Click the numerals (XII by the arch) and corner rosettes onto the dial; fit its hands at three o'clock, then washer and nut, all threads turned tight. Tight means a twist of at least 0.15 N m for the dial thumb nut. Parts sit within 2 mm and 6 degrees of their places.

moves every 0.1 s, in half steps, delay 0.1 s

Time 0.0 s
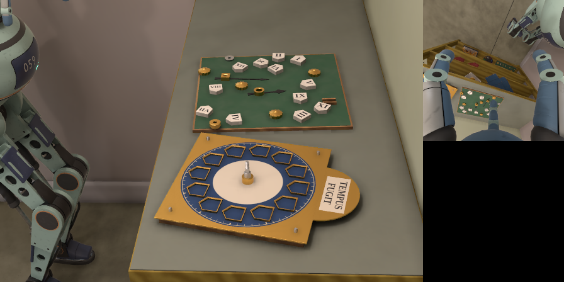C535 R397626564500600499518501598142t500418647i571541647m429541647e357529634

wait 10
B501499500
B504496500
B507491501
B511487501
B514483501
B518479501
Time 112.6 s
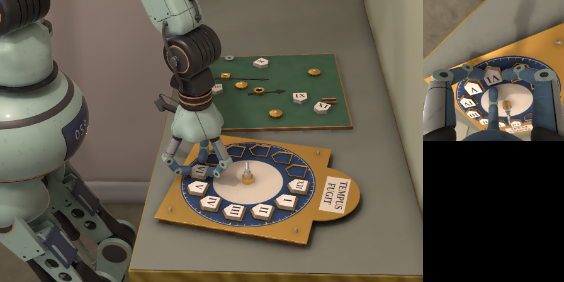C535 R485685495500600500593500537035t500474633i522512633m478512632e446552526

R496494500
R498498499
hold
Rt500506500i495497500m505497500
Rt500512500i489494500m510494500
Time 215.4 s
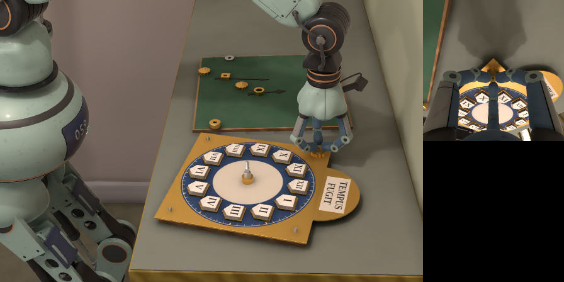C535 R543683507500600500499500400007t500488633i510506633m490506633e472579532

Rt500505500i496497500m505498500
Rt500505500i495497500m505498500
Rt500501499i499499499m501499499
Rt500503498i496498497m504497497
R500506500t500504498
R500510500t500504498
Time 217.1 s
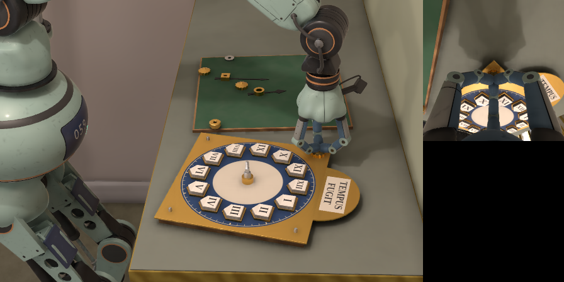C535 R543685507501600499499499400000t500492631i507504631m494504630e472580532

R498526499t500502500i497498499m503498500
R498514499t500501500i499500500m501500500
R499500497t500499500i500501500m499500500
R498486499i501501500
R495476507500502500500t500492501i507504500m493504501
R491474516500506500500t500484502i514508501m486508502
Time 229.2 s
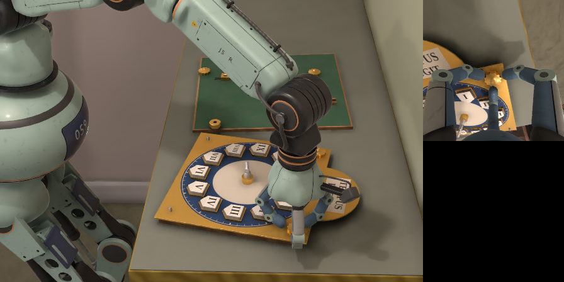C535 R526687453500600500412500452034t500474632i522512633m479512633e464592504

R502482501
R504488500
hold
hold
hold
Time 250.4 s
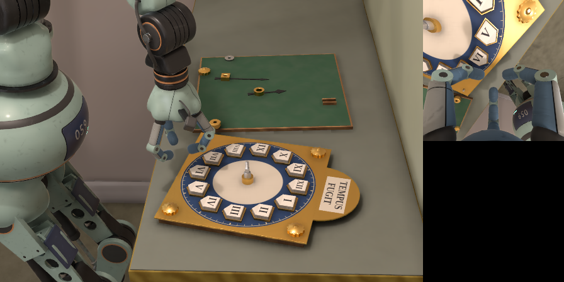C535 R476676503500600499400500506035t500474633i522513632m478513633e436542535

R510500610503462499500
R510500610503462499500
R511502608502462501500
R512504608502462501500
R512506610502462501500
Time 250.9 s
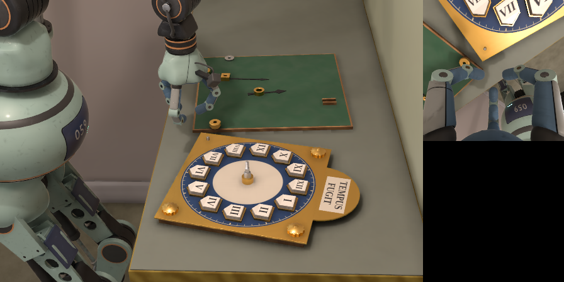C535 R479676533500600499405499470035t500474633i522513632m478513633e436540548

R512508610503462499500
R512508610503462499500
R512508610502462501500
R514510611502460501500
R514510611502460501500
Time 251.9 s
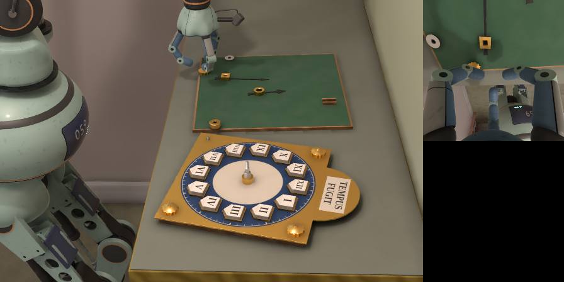C535 R485680590500600499448499414035t500474633i522513632m478513633e443545572

R504506532502486501500
R504504517
R501502507503498499500
hold
hold
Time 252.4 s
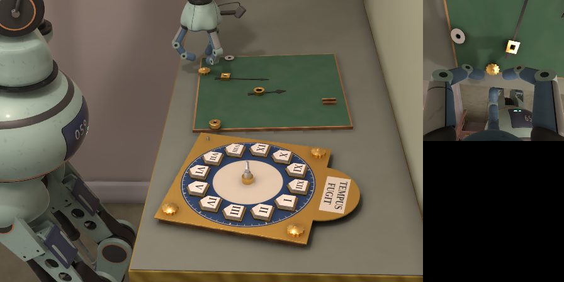C535 R486681597500600500457500410035t500474633i522513632m478513633e444546574

hold
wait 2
R500508500500502500500
R500514500500506500500
R500518500499512502500
R500520500500518500500
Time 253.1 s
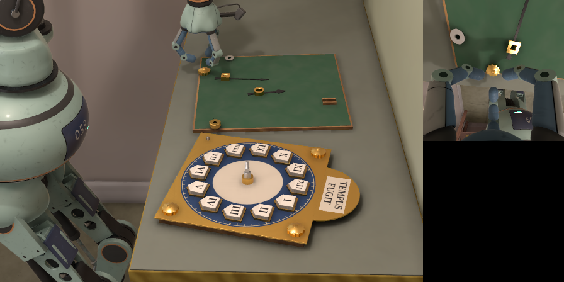C535 R486682597500600500455500411035t500474633i522513632m478513633e445547574

R502522501500520500500
R500524500500518500500
R499522502500514500500
R499518502498510499500
R500514500
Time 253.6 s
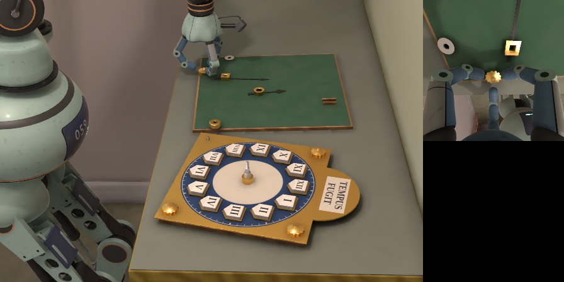C535 R486689597500600500441500420035t500474633i522513632m478513633e450551577

R500508500
R500504500
hold
hold
Rt500506500i496498500m504497500
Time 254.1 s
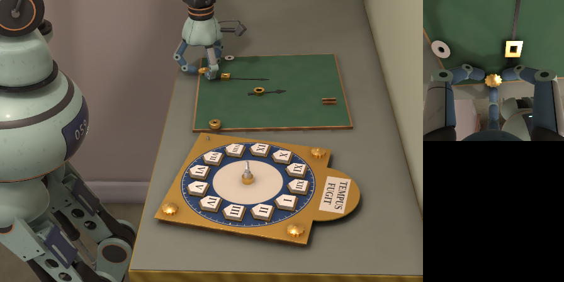C535 R486690597500600500440500420035t500474633i522513632m478513633e451551577

hold
Rt500505500i496498500m505498500
Rt500503500i496498500m505498500
Rt500503500i496498500m505498500
Rt500500498i498499498m503498498
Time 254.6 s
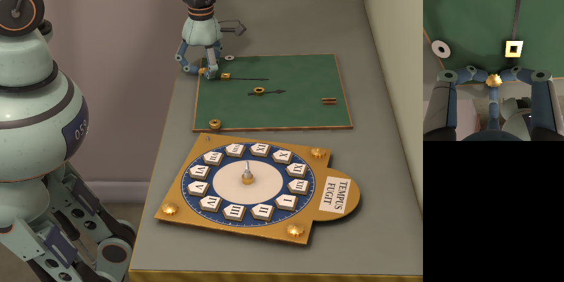C535 R486690597500600500440500420024t500481633i518510633m483510634e451551577

Rt500503497i493496495m507496495
Rt500507495i489493492m511493492
Rt500508495i488494492m512493491
R500496500i489494493m511494492
R500492500
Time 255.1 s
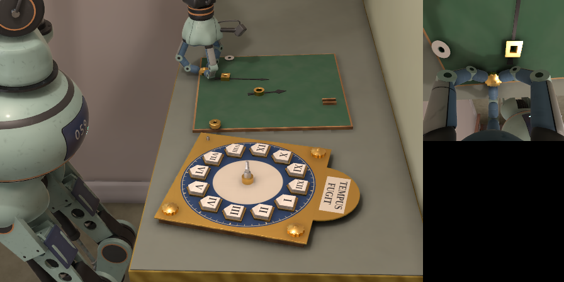C535 R486690597500600500440500420022t500481632i517509631m484509632e450551577

R500486500m511494493
R500482500
R500482500
R500482500
R502484501
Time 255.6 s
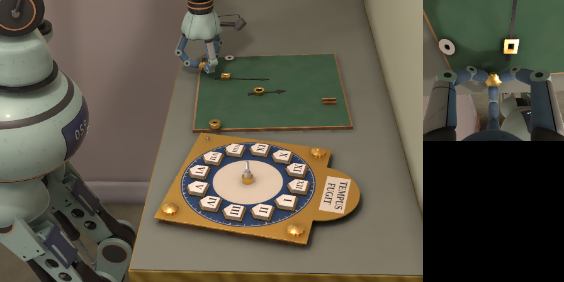C535 R486686597500600500440500420022t500481632i517509631m484509632e448549576

R500488500
hold
hold
hold
R500498494502496501500
R502496484502490501500
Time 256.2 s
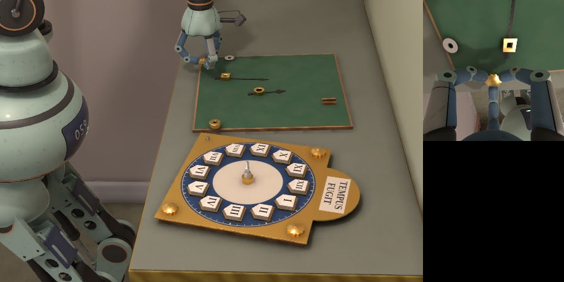C535 R486684597500600500440500420022t500481632i517509631m484509632e447548575

R502494468500480500500
R502494453500470500500
R502494436500464500500
R502494421500462500500
R501492406500462500500
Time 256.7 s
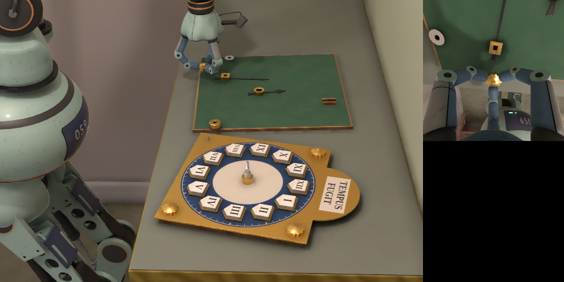C535 R486683585500600500461500408022t500481632i517509631m484509632e445545567

R503494396500462500500
R503496391500460500500
R504496389500460500500
R504498389498460499500
R505500392498460499500
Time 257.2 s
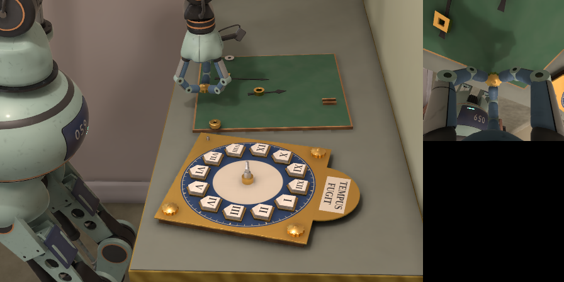C535 R487681556500600501497501400022t500481632i517509631m484509632e444544554

R505500396500460500500
R504502400500460500500
R502504415498460499500
R502506432498462499500
R501506449498468499500
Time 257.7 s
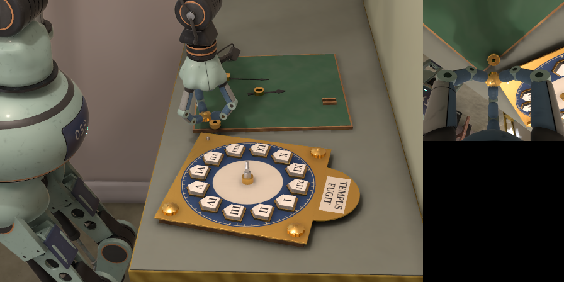C535 R488682529500600501533501406022t500481632i517509631m484509632e445546542

R502506462498476499500
R502506479500486500500
R499508491500494500500
R501506498
R500504500
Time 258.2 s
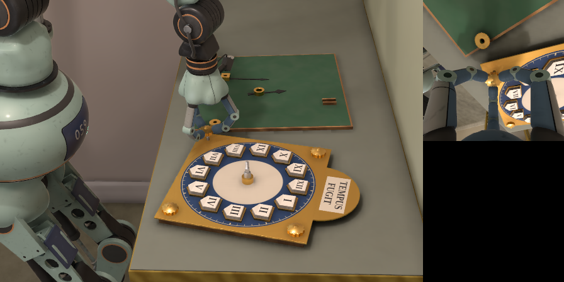C535 R488684522500600500548500412022t500481632i517509631m484509632e446548539

hold
hold
R500500500
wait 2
R502506501
R503510503t500507496i490493493m510493493
R503512503
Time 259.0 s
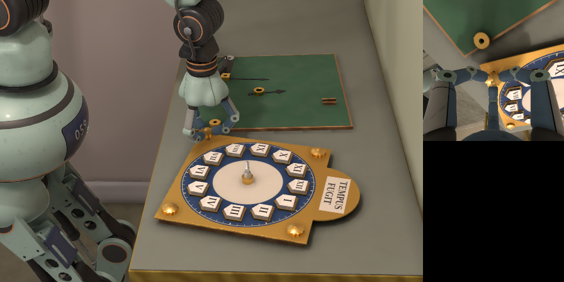C535 R488685522500600500547500412022t500481632i517509631m484509632e448549539

R503510503
R504508501
R502508501
hold
R500502500t500506497i492495495m508495495
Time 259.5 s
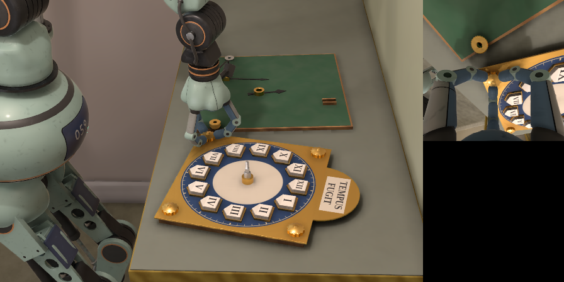C535 R489688523500600500547500412022t500481632i517509631m484508632e449550539

Rt500502499i497498499m503498499
Rt500499500i501500500m499500500
Rt500497500i503502500m497502500
Rt500496500i504502500m497502500
hold
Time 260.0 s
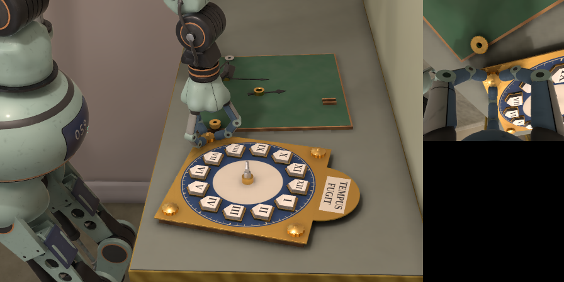C535 R489688523500600500547500412026t500479632i518509632m482509632e449550539

Ri502501500m498502500
Rt500499500i501501500
Ri501501500
Rm499501500
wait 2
R500490500i500501500
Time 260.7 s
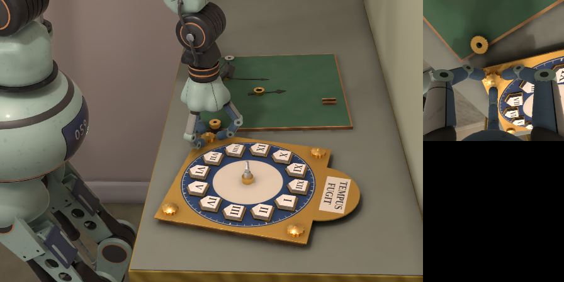C535 R489688523500600500547500412033t500475632i522512632m478512632e449550539

R500480500
R499482502
R501488503
hold
R502498501
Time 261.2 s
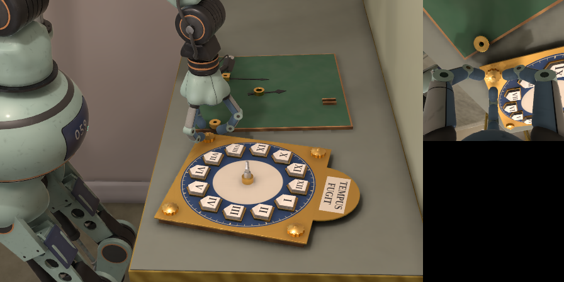C535 R489684523500600500547500412034t500475632i522512632m478512632e447548540

hold
Rt500505500i496498500m504498500
hold
Rm504498500
Rt500503500i496498500m504498500
Rt500503500i496498500m504498500
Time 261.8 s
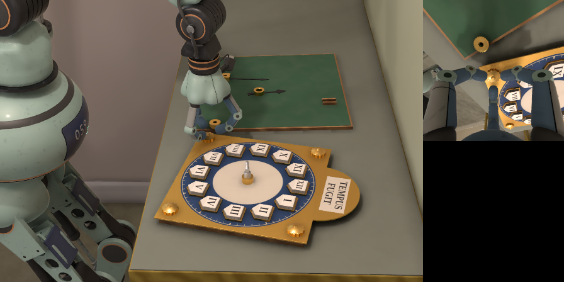C535 R489684523500600500547500412025t500480632i518511632m482510632e447548540

Rt500503500i496498500m504498500
Rt500503500i496498500m504498500
Rt500504500i496498500m504498500
Rt500504500i496498500m504497500
Rt500504500i496497500m504497500
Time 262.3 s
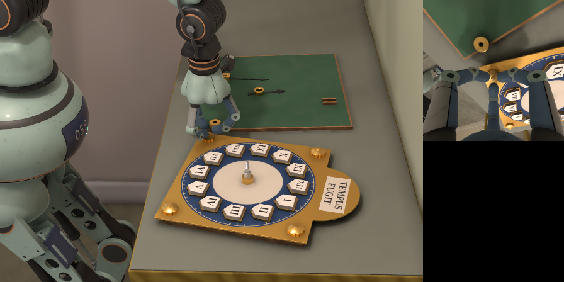C535 R489684523500600500547500412013t500485632i512507632m488507633e447548540

Rt500504500i496497500m504497500
Rt500504500i496497500m504498500
Rt500504500i496498500m505498500
Rt500504500i496498500m504498500
R500502500t500505500i496498500
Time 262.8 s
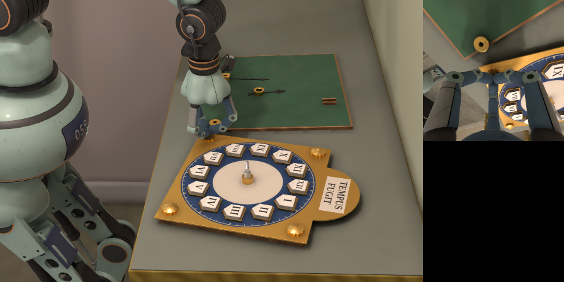C535 R489684523500600500547500412000t500492633i507504634m494504634e447548540

R500506500t500502499i497499498m503498498
R500510500t500503498i495497497m505497497
R500514500m505497497
R500518500
R500522500t500504498i494496496m507496497
R500528500
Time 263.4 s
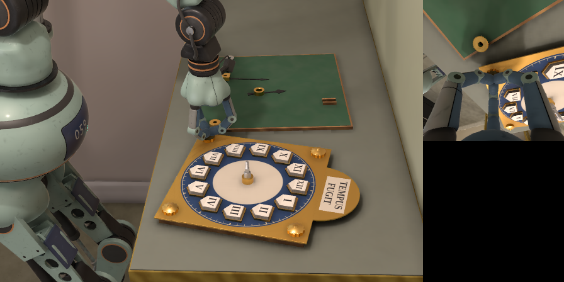C535 R489685523501600500547500412000t500493632i507504633m494503632e448548539

R499530502
R499534502
R499536502
R501536503
hold
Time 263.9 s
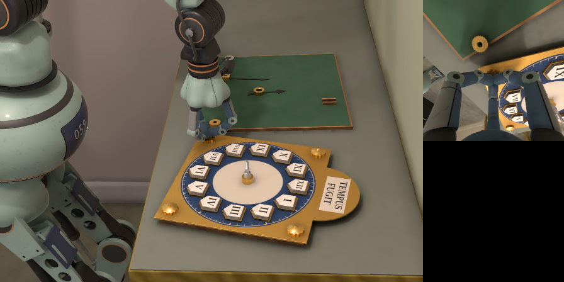C535 R489686523501600500547499412000t500493629i507504631m494503630e448549539

hold
R499528502t500503501i494497499m506497500
R499522502t500500502i498499500m503499501
R501512503t500497502i501501501m499501502
R501502503t500491503i507505502m492505503
R502492505500496500500t500484504i514508501m484510502
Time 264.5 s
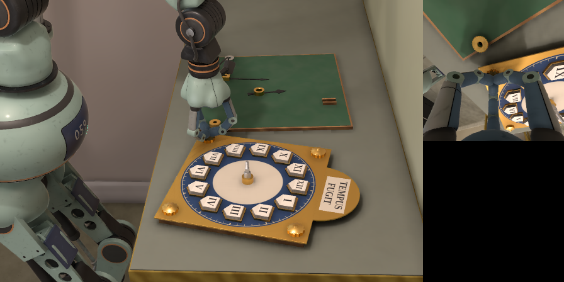C535 R489685523500600500547500412003t500490631i509505632m493504630e448549540

R503482508500490500500t500486502i512507501m482511502
R508476512500480500500i507504500m490506501
R512480518500472500500m498501500
R516484526500466500500m502499500
R519488533500462500500
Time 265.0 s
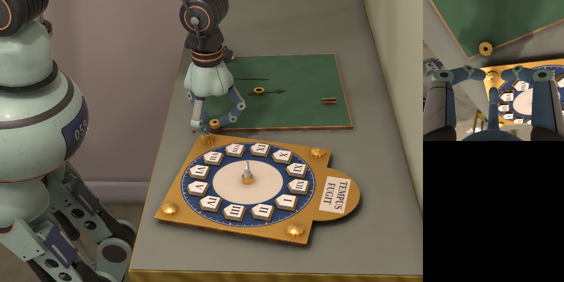C535 R492680527500600500564500423032t500476633i520512632m478512632e445546543

R523490539500460500500
R527492545502460501500
R530496553502462501500
R534498559500462500500
R538498561500462500500
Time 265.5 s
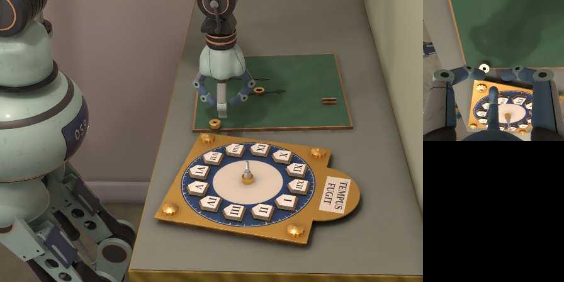C535 R498678539500600500586500449031t500476633i520512632m479512632e447547547

R537500562502462501500
R537504562502460501500
R537504562501460498500
R534504559501462498500
R531504556500462500500
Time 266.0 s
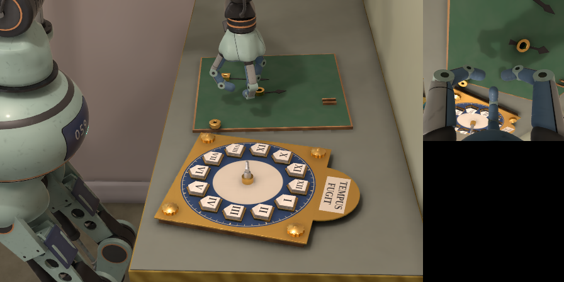C535 R509679556500600500599500483031t500476633i520512632m479512632e452550555

R529506551502460501500
R526506543503460499500
R521506534501462498500
R517506528500464500500
R513504520500470500500
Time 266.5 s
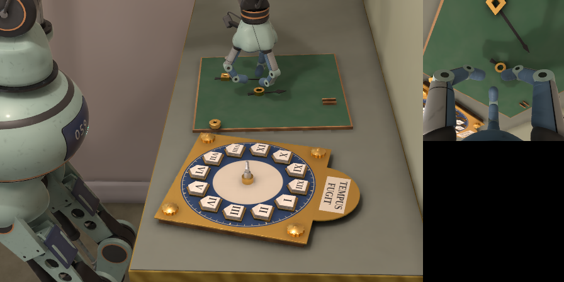C535 R516680568500600500598500520031t500476633i520512632m479512632e457554561

R511504515502478501500
R505504509502486501500
hold
R499500502
hold
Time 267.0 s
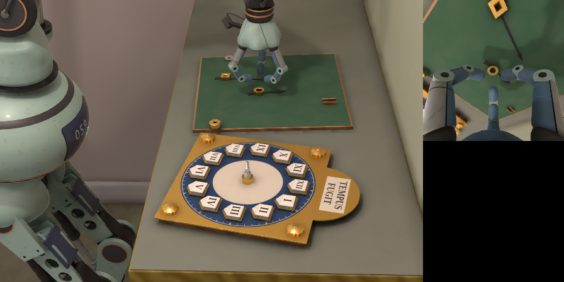C535 R517681571499600500594500534031t500476633i520512632m479512632e458556562

R500502500
hold
hold
hold
R500508500
R500516500
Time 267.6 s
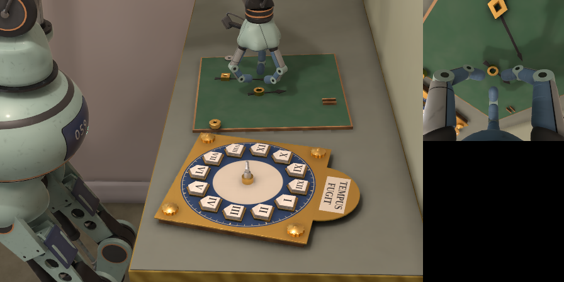C535 R517681571500600500594500534031t500476633i520512632m479512632e459556562

R501522498
R499526497
R499526497
R499522497
R500516500
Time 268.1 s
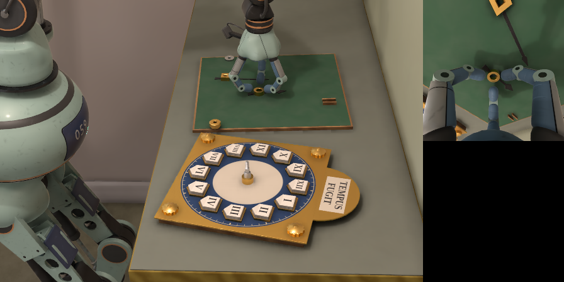C535 R517688570499600500594500534031t500476633i520512632m479512632e462560562

R500510500
R500504500
hold
Rt500505500i496498500m504498500
hold
Rt500505500i496498500m504498500
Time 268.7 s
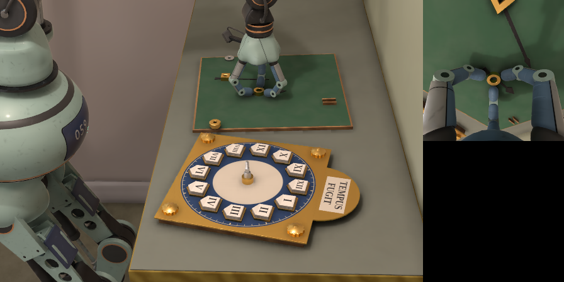C535 R517689570500600500594500534027t500479633i518511632m481511632e463560563

Rt500504500i496497500m504497500
Rt500503500i496497500m504497500
Rt500499500i500499500m502499500
Rt500502498i496498497m503498497
Rt500505496i492496494m507496494
